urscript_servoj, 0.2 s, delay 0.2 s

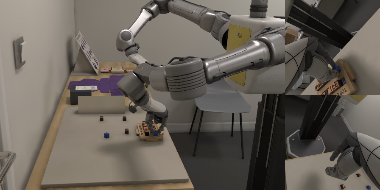R joints 99 72 -125 103 -34 62 59, 464 -252 158, 0 0 -100, -71 71 0, 9, tips 16 33 134, 17 69 136, 7 48 80, -11 44 71. L joints 71 45 -79 112 119 -74 -115, 448 62 55, -1 -31 -95, 100 -1 0, 3, tips 16 -37 135, 17 -65 136, 7 -47 74, -10 -45 65. Torso joints 718. Base. Camera 646 1223 577, -11 -95 -31, -99 11 3
servoj([1.7276, 1.2518, -2.1827, 1.8008, -0.5852, 1.0853, 1.0321]) # right
rq_move(232) # right
set_thumb([0.016, 0.033, 0.134]) # right
set_index([0.017, 0.069, 0.136]) # right
set_middle([0.007, 0.048, 0.080]) # right
set_ring([-0.011, 0.044, 0.071]) # right
servoj([1.2393, 0.7838, -1.3872, 1.9501, 2.0687, -1.2924, -2.0023]) # left
rq_move(248) # left
set_thumb([0.016, -0.037, 0.135]) # left
set_index([0.017, -0.065, 0.136]) # left
set_middle([0.007, -0.047, 0.074]) # left
set_ring([-0.010, -0.045, 0.065]) # left
set_torso([0.718])
set_base([0.000, 0.000, 0.0000])

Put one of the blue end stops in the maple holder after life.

set_thumb([0.016, 0.032, 0.134]) # right
set_index([0.016, 0.068, 0.136]) # right
servoj([1.2316, 0.7797, -1.3911, 1.9437, 2.0597, -1.2900, -2.0073]) # left
rq_move(255) # left
set_thumb([0.017, -0.042, 0.133]) # left
set_index([0.018, -0.059, 0.135]) # left
set_ring([-0.010, -0.044, 0.066]) # left
set_base([0.000, 0.000, 0.0002])
